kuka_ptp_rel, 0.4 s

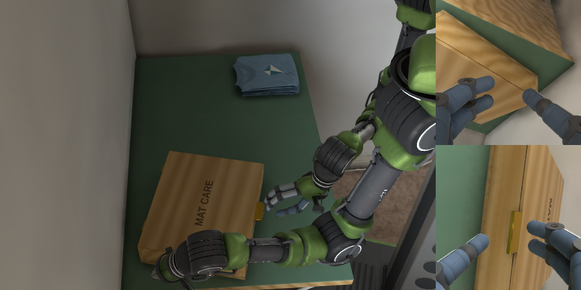R joints -68 -7 114 -10 -95 40, 334 147 101, 74 36 -57, 51 25 82, 42, tips 0 -30 146, 12 28 147, -12 29 147. L joints 37 11 109 22 -85 -164, 517 421 174, 18 -45 -87, 80 58 -14, 30, tips 0 24 146, 12 -23 147, -12 -23 147. Torso joints 620. Base. Camera 228 1028 1349, 19 -64 -75, -96 -27 -1

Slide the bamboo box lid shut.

R: PTP_REL {A1 -5.12, A2 -1.04, A3 5.19, A4 -1.10, A5 -5.01, A6 3.99}
R: GRIP(41.8)
L: PTP_REL {A1 -0.01, A2 0.04, A3 -0.08, A4 -0.01, A5 0.02, A6 0.00}
L: GRIP(30.4)
